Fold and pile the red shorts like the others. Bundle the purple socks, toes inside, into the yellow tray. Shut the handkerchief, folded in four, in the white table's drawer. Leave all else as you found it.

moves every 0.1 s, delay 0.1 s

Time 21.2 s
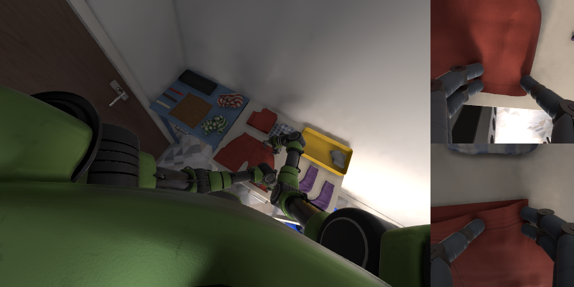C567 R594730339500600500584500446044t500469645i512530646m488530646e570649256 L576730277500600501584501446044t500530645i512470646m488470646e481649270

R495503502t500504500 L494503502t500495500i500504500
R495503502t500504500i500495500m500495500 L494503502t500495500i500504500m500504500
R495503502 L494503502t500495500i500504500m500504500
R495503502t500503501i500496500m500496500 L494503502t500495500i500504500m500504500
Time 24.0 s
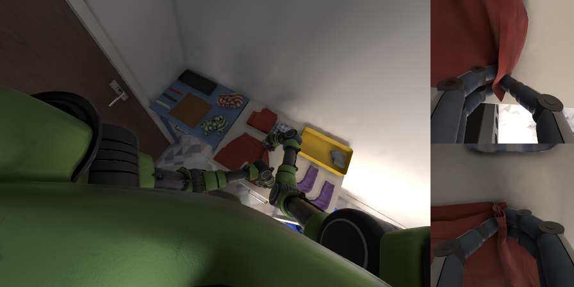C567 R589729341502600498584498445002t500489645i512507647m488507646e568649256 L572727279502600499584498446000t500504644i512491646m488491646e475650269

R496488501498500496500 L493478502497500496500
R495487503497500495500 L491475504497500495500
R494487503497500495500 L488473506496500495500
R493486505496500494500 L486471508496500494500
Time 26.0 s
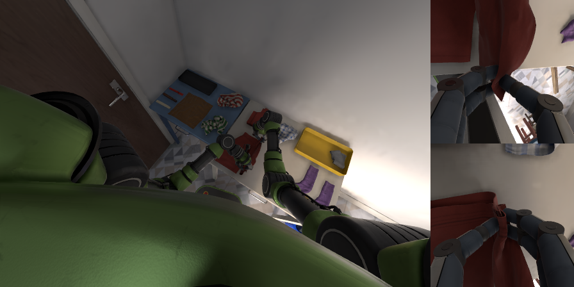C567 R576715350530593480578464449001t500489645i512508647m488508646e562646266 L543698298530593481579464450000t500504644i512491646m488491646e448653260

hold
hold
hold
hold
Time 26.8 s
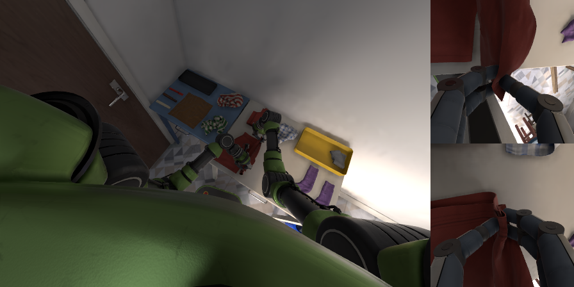C567 R575715350531593480578463449001t500489645i512508647m488508646e561646267 L541698299530593480579464450000t500504644i512491646m488491646e447653260

R491499505498500497500 L481500511498500496500
R490499506498500497500 L478501513497500496500
R488500507498499496500 L475504515497500495500
R487501508498499496500 L472506517497500495500
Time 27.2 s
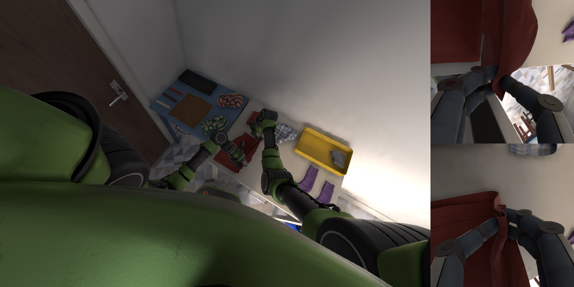C567 R572715352533592478577460450001t500489644i512508647m488508646e560645269 L536699303534591478577459451000t500504644i512491646m488491646e447653258

R486503508497500496500 L470509517497500494500
R486503509497500495500 L470511517496500494500
R487504508497500495500 L471514517496501494500
R487505508497500495500 L473516516496500494500
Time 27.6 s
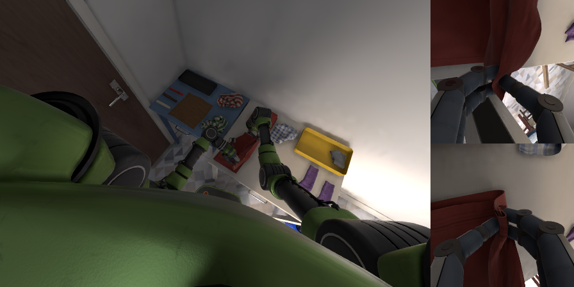C567 R568716354538589475575455451001t500489644i512508647m488508646e558642274 L527702308540588475574452453000t500504644i512491646m488491646e447653257

R488507507497500495500 L475518515496500494500
R489507507497500496500 L477521514496500494500
R490508506498500496500 L479522512497500494500
R492508505498500496500t500529483 L481524511497500494500
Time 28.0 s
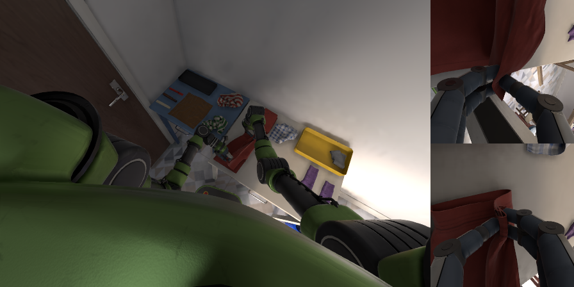C567 R565718356542586472573450453001t500489644i512508647m488508646e556639280 L520707313546584471571446455000t500504644i512491646m488491646e450653258

R493509504498500495500 L484525509497500494500
R494509503497500495500 L486526508496500495500
R496509503497499495500 L489525505496500495500
R497508501 L492523504497500496500
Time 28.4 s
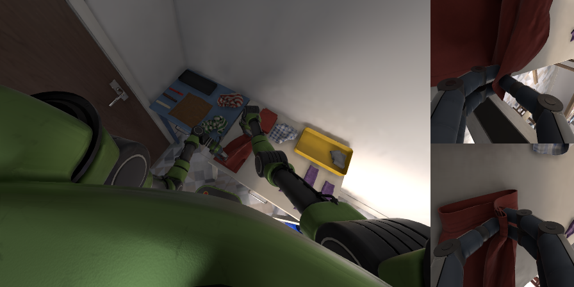C567 R562721358547583469569444455001t500489644i512508647m488507646e554635286 L514716316552579467567439457000t500504644i512491646m488491646e452653263

R498507500498499497500 L495520502498500496500
R499505500499500497500 L497517501498500497500
R500504499 L498513499498500497500
R500503499 L499510499
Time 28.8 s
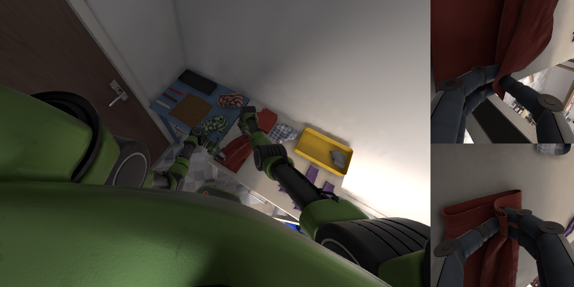C567 R562724359550580467567440456001t500489644i512508647m488507646e552630291 L513722317555575465563434459000t500504644i512491646m488491646e453653268

R501502499499500499500
hold
hold
hold
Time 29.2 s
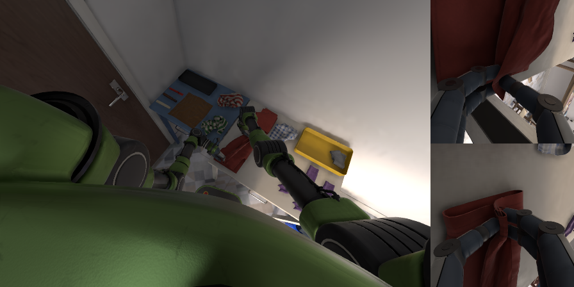C567 R562724359551580467567439457001t500490644i512508647m488507646e551628294 L513724317557574464563433460000t500504644i512491646m488491646e453653270

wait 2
R502498498 L501498497
R503497497 L502496495
R504496496 L504494493
R505496495 L506494491
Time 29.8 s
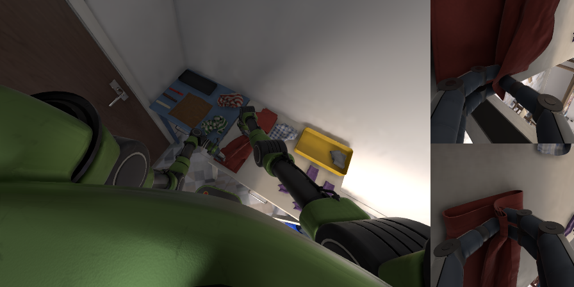C567 R562724359551579467567439457001t500490644i512508647m488507646e551628294 L513724317557574464563433460000t500504644i512491646m488491646e453653270

R505496496 L507495491
R506498496 L508498490
R506500496 L508501491
R505501496 L508504491
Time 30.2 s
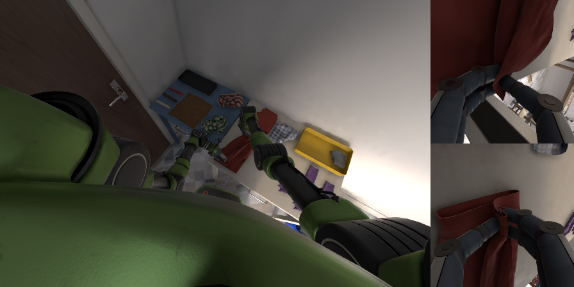C567 R563723358551579466567439457001t500490644i512508647m488507646e552630291 L515722315556574464563433460000t500504644i512491646m488491646e453653267

R504502496 L507506492
R504502496 L505506492
L503504494
hold
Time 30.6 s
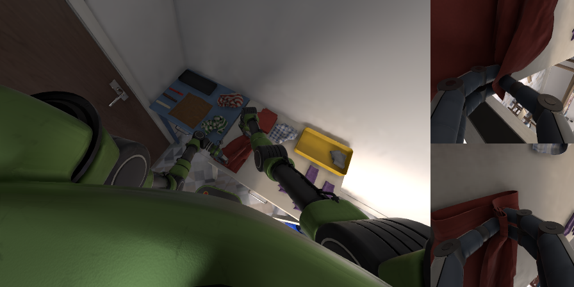C567 R564724357551579466567439457001t500490644i512508647m488508646e553631290 L517724313556574464563433460000t500504644i512491646m488491646e453653267

hold
hold
L501497498
R502497498 L502493497
R504495497501500501500 L504488496501500501500
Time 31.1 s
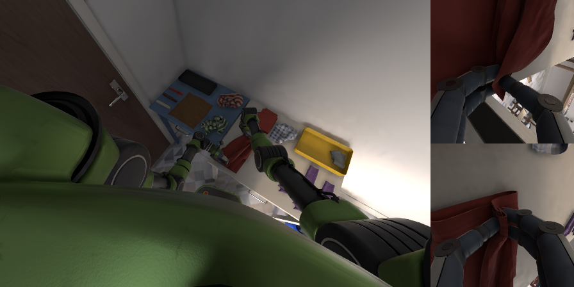C567 R564724357551579466567439457001t500490644i512508647m488508646e553631290 L518724312557574464563433460000t500504644i512491646m488491646e453653267

R505492496 L506483494501500502500
R507491495501500501500 L509479493502500503500
R507490495501500501500 L511476492502500503500
R508490494501500501500 L512475491502500503500
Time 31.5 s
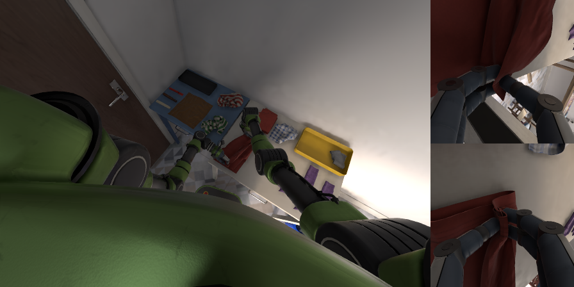C567 R565723356550580467567440456001t500490644i512508647m488508646e554634287 L519720311555576465564434459000t500504644i512491646m488491646e452653263

R508489494 L513475491
R509490493501500502500 L514475490501500503500
R509490493 L515476489502500503500
R510491492501499502500 L517476488502500503500
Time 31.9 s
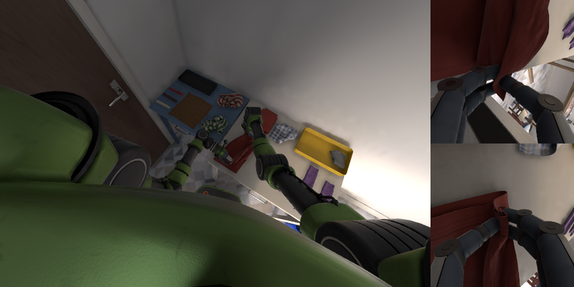C567 R568720355549581468568441456001t500490644i512508647m488508646e555637282 L523713309553578466566437458000t500504644i512491646m488491646e450653259

R510491492502499502500 L518477487502500503500
R511492492502500502500 L519478487502500503500
R511492492502500502500 L520479486503500504500
R511493492501500502500 L521480486503500504500
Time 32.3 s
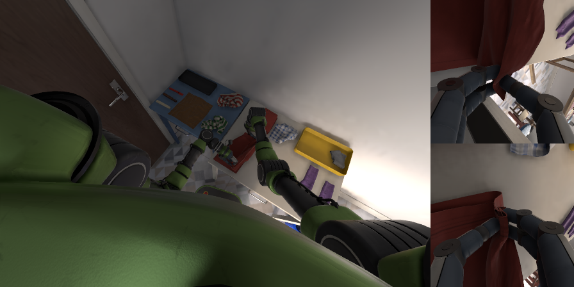C567 R571717353547583469570444455001t500489644i512508647m488508646e557640278 L528706306550581468568441457000t500504644i512491646m488491646e448653257

R510493493501500502500 L520482486
R509494494 L517485487502500502500
R507496495501500501500 L513489489501500502500
R504497497 L508493493
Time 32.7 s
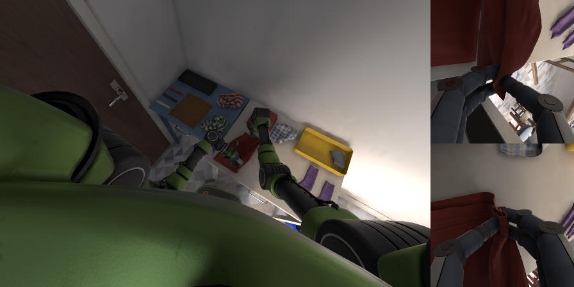C567 R574715351545584470571446454001t500489644i512508647m488508646e558642274 L534701302547583470570445455000t500504644i512491646m488491646e447653256

L504496496
hold
hold
hold
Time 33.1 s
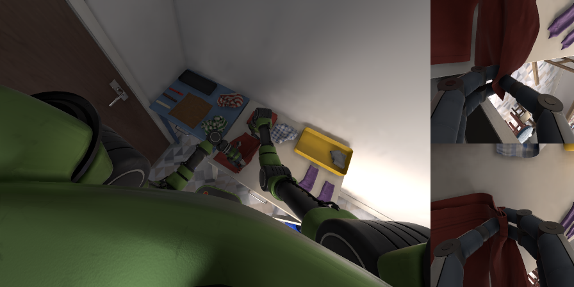C567 R575715350545585471571447454001t500489644i512508647m488508646e559643273 L536699301546584471571446455000t500504644i512491646m488491646e447653257

L499500498
R499501500 L498502499
R498502500 L497505500500500499500
R498503501500500499500 L495507501
R497504501499500499500 L493509502
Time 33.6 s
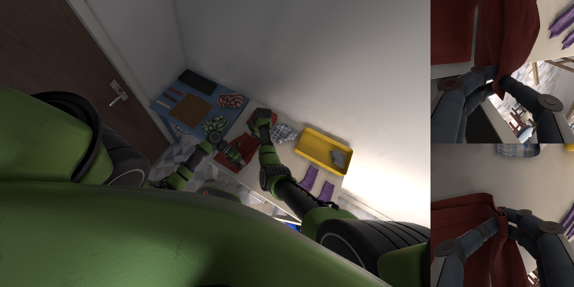C567 R574715350545585471571447454001t500489644i512508647m488508646e558643273 L536701301546584471571445455000t500504644i512491646m488491646e447653257

R497505502499500498500 L491512503499500498500
R496505502 L490514504
R495506503499500498500 L488515506498500497500
R494506503499500498500 L487514507498500497500
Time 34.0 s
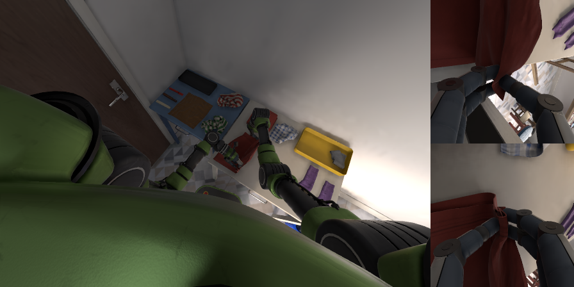C567 R573717351546583470570445455001t500489644i512508647m488508646e558642275 L533704303547583470570444455000t500504644i512491646m488491646e447653256

R494506503499500498500 L486515507498500496500
R494506503499500498500 L485514507498500496500
R493505504499500498500 L485514508498500496500
R493506503499500498500 L485514508498500497500
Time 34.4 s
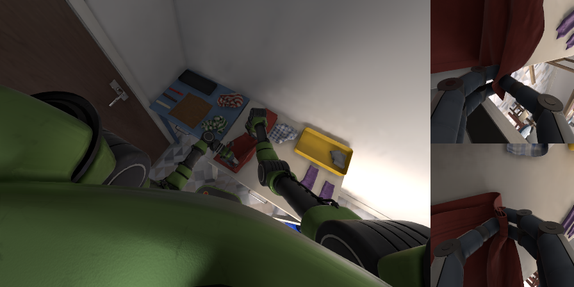C567 R572719352548582468569443455001t500489644i512508647m488508646e557640278 L529709305551580468567440457000t500504644i512491646m488491646e448653257

R493506504499499498500 L485515508498500497500
R494506504499500498500 L485515508498500497500
R494505503499500498500 L486515508498500497500
R494505504499500498500 L486514508498500497500
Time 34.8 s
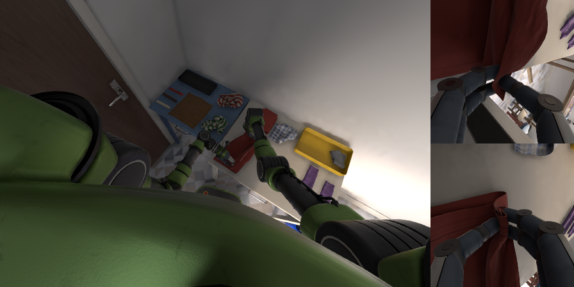C567 R569721353550580467567440456001t500490644i512508647m488508646e556638281 L524714308554577466565436458000t500504644i512491646m488491646e450653259

R494505504499500498500 L486514507498500497500
R494505504499499498500 L486514507498500497500
R494505504499500498500 L486514507498500497500
R494505503499500498500 L486514507498501497500
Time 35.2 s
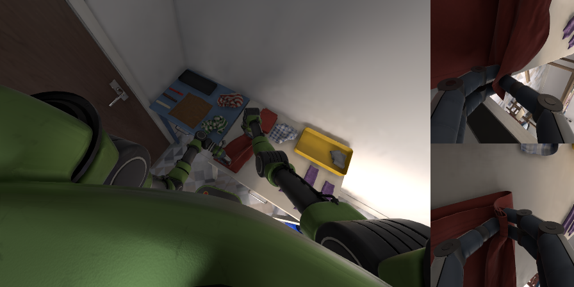C567 R567723355552579466566438457001t500490644i512508647m488507646e554635286 L520719311557574464562433460000t500504644i512491646m488491646e451653263

R494504504499500498500 L487513506498501497500
R495504503 L488512505498500497500
R496503503 L490510505498500498500
R497502501500500499500 L492508503498500498500
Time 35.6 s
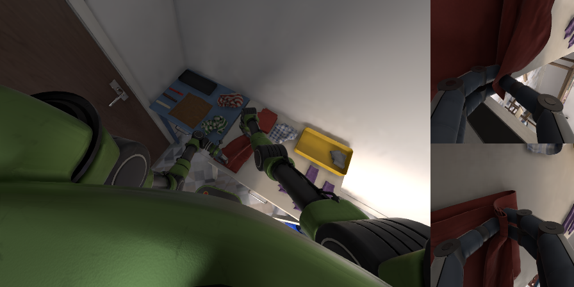C567 R565724356553577465565436458001t500490644i512508647m488507646e553631291 L517723313560571462559429462000t500504644i512491646m488491646e453653267

R498501501500500499500 L494506502
hold
hold
hold
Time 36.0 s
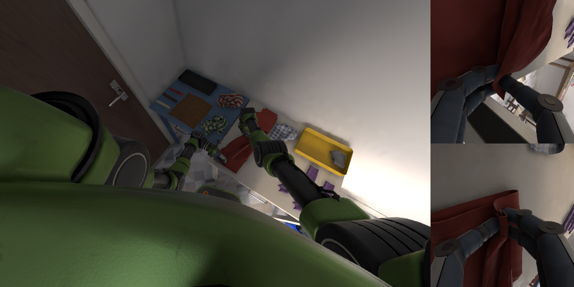C567 R564725356554577464564436458001t500490644i512508647m488507646e552628294 L515725314561569461558428463000t500504644i512491646m488491646e454653271

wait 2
R502498499501499502500t500525485i500477487m500479489 L499499499501500502500t500476484i500520489m500521489
R501498500503499503500t500512494i500491494m500492495 L498499499502500503500t500492493i500508495m500508495
R500497500504500505500t500495500i500507498m500508499 L497498499503500504500t500511500i500493500m500493500
R499497501504500506500t500488501i500512499m500513500 L497498499503500505500t500518502i500488501m500488501
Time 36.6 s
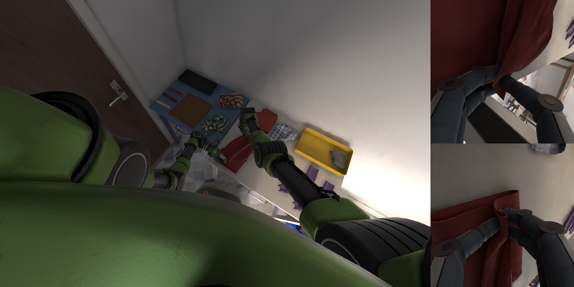C567 R564725356553578465565437458002t500489644i512509647m488507646e552629292 L515725315560570462559429462000t500504644i512491646m488491646e453653270

R498497501504500506500t500487502i500513500m500515501 L496498501503500505500t500519502i500486501m500486501
R497498501504500506500t500490501m500510501 L497499503503500505500t500512502i500491501m500491501
R495498501505500507500t500497501i500503501m500504501 L496499504503500506500t500504500i500497500m500497500
R494498503505500507500 L494499504504500507500t500499500
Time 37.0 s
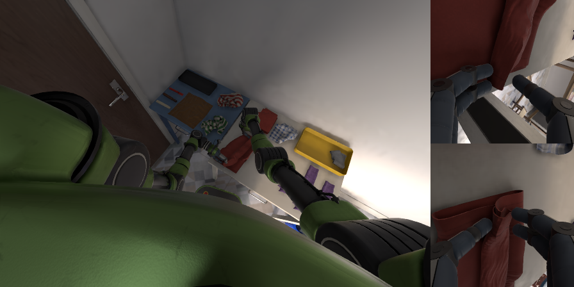C567 R563725357548582469569443455027t500478645i512521646m488521646e553633288 L513724315556574464563433460027t500523646i512479646m488479647e453653268

R492499503505500508500t500501500i500499500m500499500 L492499505505500507500
R491498505505500508500 L490500506505500507500t500499500
R489499506505500508500 L489500507505500508500
R488499507505500508500 L488500508505500508500
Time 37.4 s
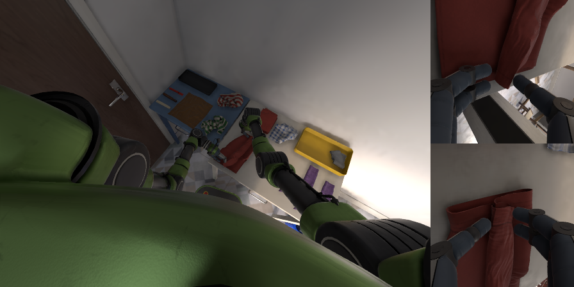C567 R561724359541587473573451452027t500477646i512521647m488522647e554636285 L511724317551580468567440457026t500522645i512479646m488478647e452653266

R487499508505500508500 L487500508505500508500
R487499508505500508500 L486500508505500508500
R487499507505500507500 L486500508505500507500
R487498507505500507500 L486499508505500507500
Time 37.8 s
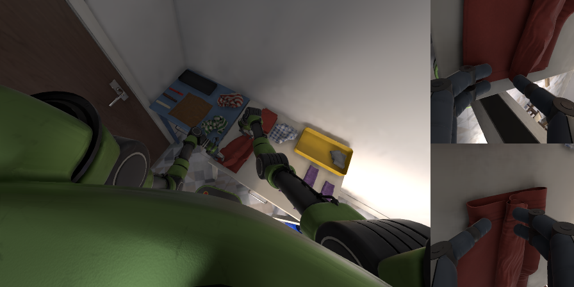C567 R557725362533592478577460450027t500478645i512521647m488521647e555636284 L507725320544586472572448454026t500522646i512479646m488478647e452653265

R487498507504500506500 L487499508504500506500
R487497507504500505500 L487499508504500506500
R487497508503500505500 L487498508503500505500
R487497508503500505500 L487497508503500505500
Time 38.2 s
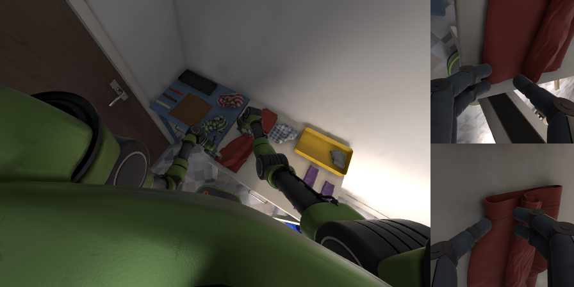C567 R553724364527595482579467449027t500478645i512521647m488521647e555636284 L503725322538589476575455452026t500522646i512479646m488478647e452653265

R487496508503500505500 L486497508503500505500
R487495507503500505500 L486497508503500505500
R487495507503500505500 L485496508503500505500
R488495507503500504500 L486496508503500504500
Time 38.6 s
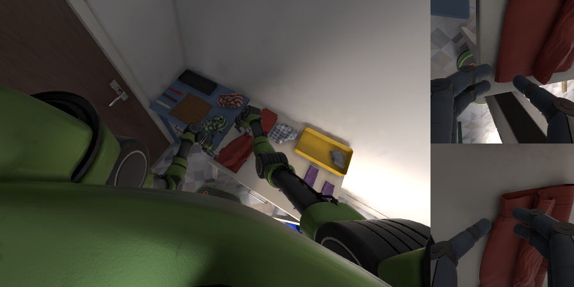C567 R548723367522597485581474448027t500478645i512521647m488521647e554636284 L498724326533592479578461450026t500522646i512479646m488478647e452653264

R491496505503500503500 L490497506
L495498503502500502500
hold
hold
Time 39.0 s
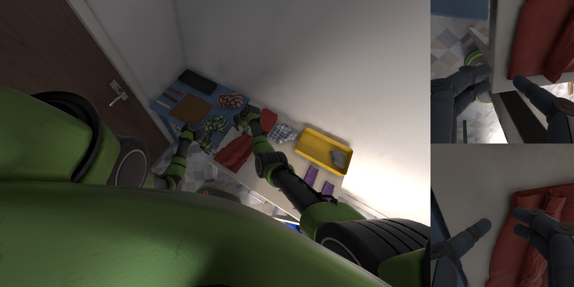C567 R545722369518598488582478447027t500478645i512521647m488521647e554635285 L494723328529594481579465450026t500522646i512479646m488478647e452653265

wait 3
R501499499
L501500498
hold
hold
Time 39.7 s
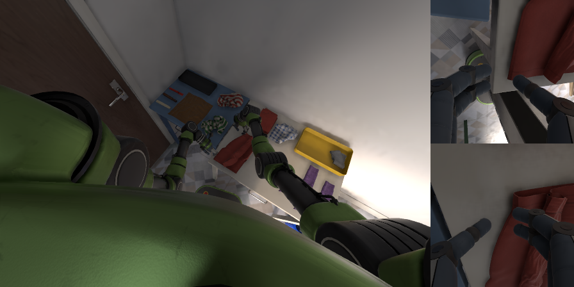C567 R545722369518598489582479447027t500478645i512521647m488521647e554635285 L494723328529594482579466449026t500522646i512479646m488478647e452653264

hold
hold
R502497497501500501500t500492500i500509500m500508500 L504497498501500501500t500509500i500492500m500492500
R503495495501500503500t500483500i500517500m500517500 L507494496502500503500t500517500i500483500m500484500
R505492491503500505500t500477500i500523500m500523500 L513491494503500505500t500523500i500477500m500477500
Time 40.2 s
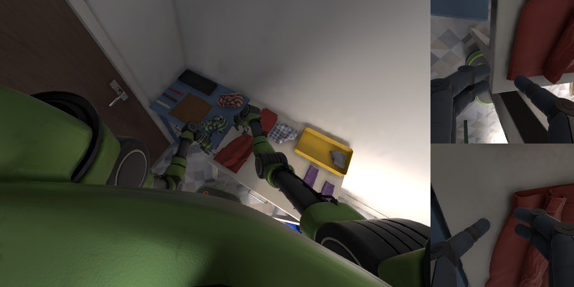C567 R545722369517598489582479447034t500474646i512525647m488525647e554636284 L495723328528594482579467449034t500526646i512475646m488475647e452653264

R506489489504500506500 L517488493504500507500
R508487485505500508500 L522485491506500508500
R509485484506500509500 L526484490507500510500
R511486482507500511500 L529484488508500512500
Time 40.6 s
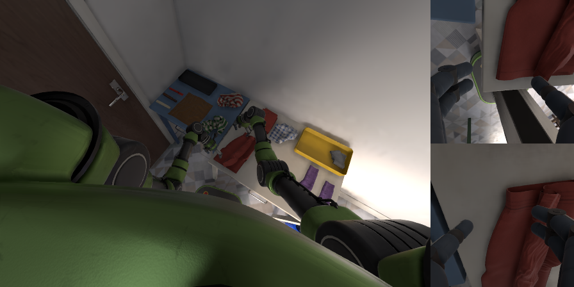C567 R547719366510599493583487446073t500454646i512544647m488544647e556640277 L500720326521597487582475448073t500546646i512456647m488455647e451653261

R511487480508500512500 L531486487509500513500
R511490479508500512500 L532489487509500514500
R511494479508500512500 L532493486509500514500
R511498478507500511500 L533497486509500513500
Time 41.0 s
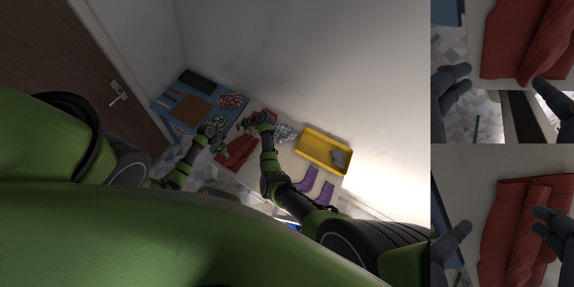C567 R550715361498600501584503446075t500453646i512545647m488545647e559646266 L509716322506600496584493446074t500546646i512455646m488455647e449653259

R512501478507500511500 L534500486509500513500
R512502477507500511500 L535502486509500513500
R512504478507500511500 L534503486508500513500
R511505479507500511500 L531504487508500512500
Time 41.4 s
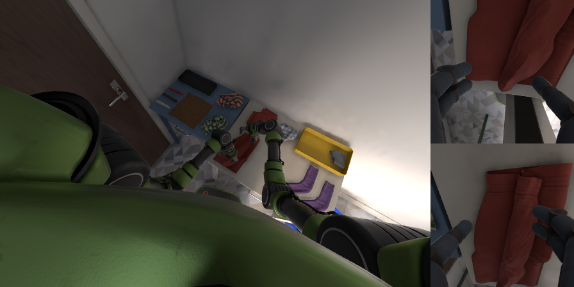C567 R553715354486599509583517446075t500453646i512545647m488545647e561649256 L520716319491599506584511446074t500546646i512455646m488455647e450653262

R509506482507500510500 L527505489508500512500
R506507486506500509500 L519506492508500511500
R503507491505500508500 L512507494507500509500
R500510494 L505509497
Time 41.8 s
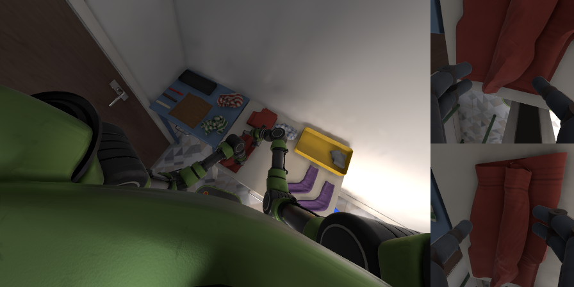C567 R556717349475595516580530448075t500453646i512545647m488545647e562651250 L527718316477596514581527448075t500546646i512455646m488455647e455653266

R499511497 L501511499502500503500
R498512499 L498512500
R497511501 L497513501
R497510501 L496511501
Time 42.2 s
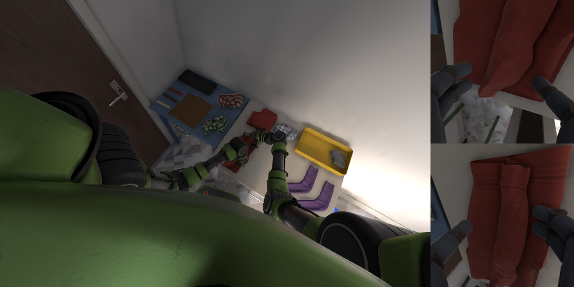C567 R556721348471594518579534449075t500453646i512545647m488545647e562651249 L528721316474595517580531449075t500546646i512455646m488455647e457653267

R497507502 L497508501
R498505501 L498505500
hold
hold
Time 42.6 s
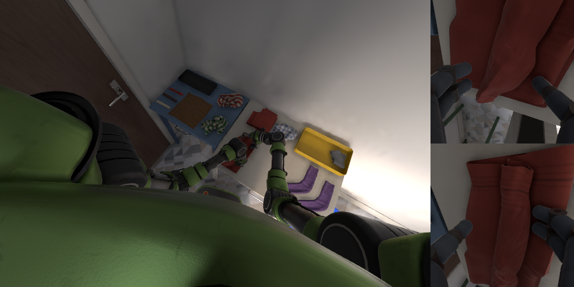C567 R555723349471594518579534449075t500453646i512545647m488545647e562651250 L527724316474595517580531449075t500546646i512455646m488455647e457653267

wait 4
L498499500
hold
hold
hold
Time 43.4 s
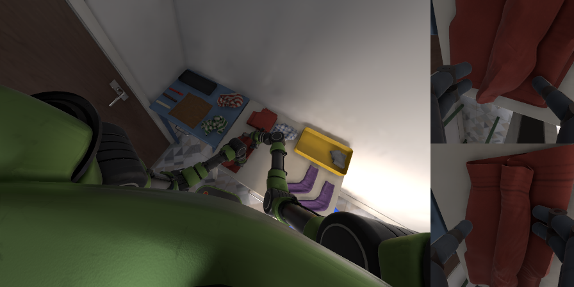C567 R555724349472594518579534449075t500453646i512545647m488545647e562651251 L527724316474595517580531449075t500546646i512455646m488455647e457653267

hold
R498499500 L498499501
R496499502 L495499502
R492499504 L491499505
R489499506 L488500507
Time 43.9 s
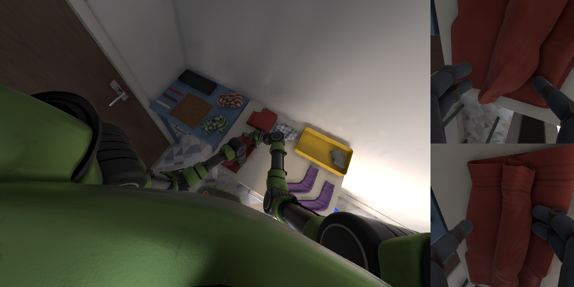C567 R554724350472594518579534449075t500453646i512545647m488545647e562651251 L526724317474595517580531449075t500546646i512455646m488455647e457653267

R487499507 L485499509
R485499508 L483499510
R485498509 L483499510
R485499509 L482499510
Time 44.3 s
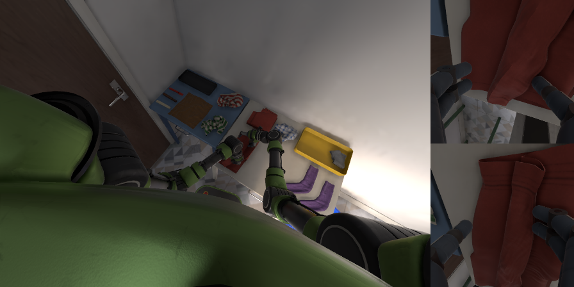C567 R551724352472594518579534449075t500453646i512545647m488545647e562651252 L522724319474595517580531449075t500546646i512455646m488455647e455653266

R485499509 L482499510
R485499508 L482499510
R485499509 L483499510
R485499509 L483500510
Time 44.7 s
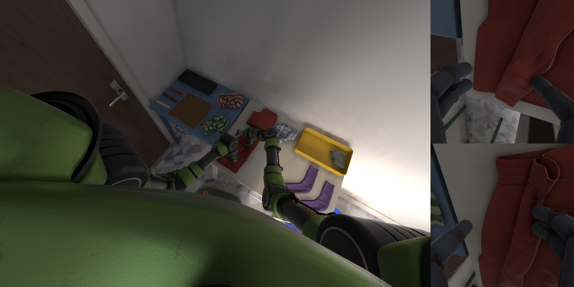C567 R546723354472594518579533449075t500453646i512545647m488545647e561650255 L517724323474595517580531449075t500546646i512455646m488455647e453653265

R485499509 L483500510
R486499508 L484499509
R488499506 L487499508
R491499505 L490499505
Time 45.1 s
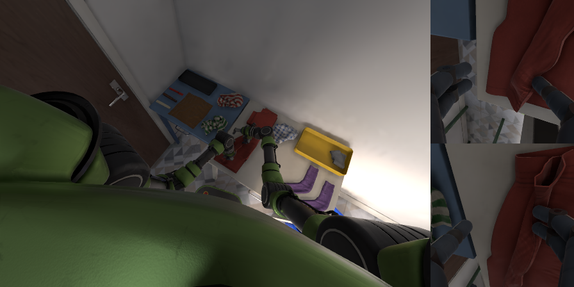C567 R541723358472594518579533449075t500453646i512545647m488545647e560649257 L511724326474595517580531449075t500546646i512455646m488455647e452653264

L494499503
hold
hold
R500499499
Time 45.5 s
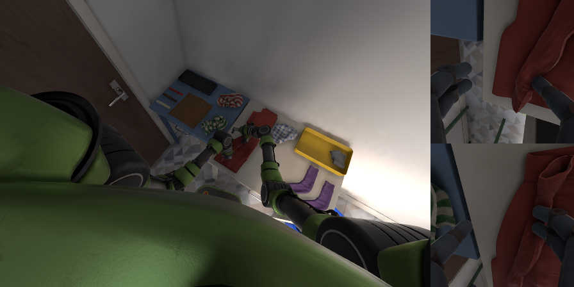C567 R540723359472594518579534449075t500453646i512545647m488545647e560649258 L509724328474595517580531449075t500546646i512455646m488455647e452653264

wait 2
R498499500 L497500501
R496500502 L495500502
R493500505 L491501504
R490500507 L487501506
R488499508 L484500508
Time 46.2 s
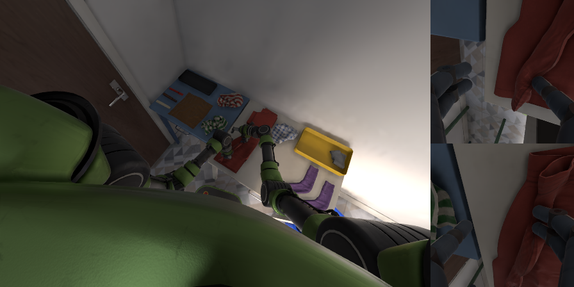C567 R539723360472594518579534449075t500453646i512545647m488545647e560649259 L508724328474595517580531449075t500546646i512455646m488455647e452653264

R486499509 L483500509
R486499510 L483500509
R486499510 L483500509
R486500510 L482499510
